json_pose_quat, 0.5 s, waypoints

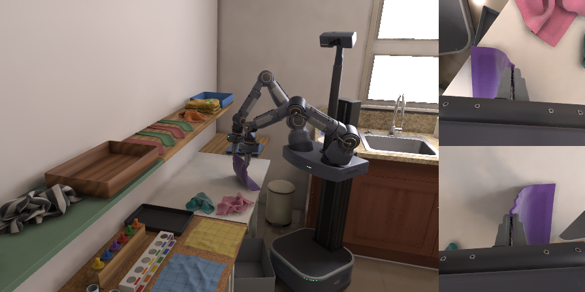R 409 -397 930, 10 -7 -99, -97 20 -11, 3. L 453 -184 930, 13 8 -99, 97 -20 11, 3. Base. Camera 1532 1277 1670, -49 -81 -33, -86 51 1
{"right": {"position": [0.409, -0.397, 0.930], "rotation": [0.016, -0.629, 0.775, -0.058], "gripper": 0.003}, "left": {"position": [0.453, -0.184, 0.930], "rotation": [0.009, 0.771, 0.632, 0.075], "gripper": 0.003}, "base": [0.000, 0.000, 0.000]}

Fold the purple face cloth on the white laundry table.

{"right": {"position": [0.459, -0.409, 0.883], "rotation": [0.048, -0.625, 0.773, -0.098], "gripper": 0.000}, "left": {"position": [0.504, -0.195, 0.884], "rotation": [0.045, 0.767, 0.632, 0.105], "gripper": 0.000}}
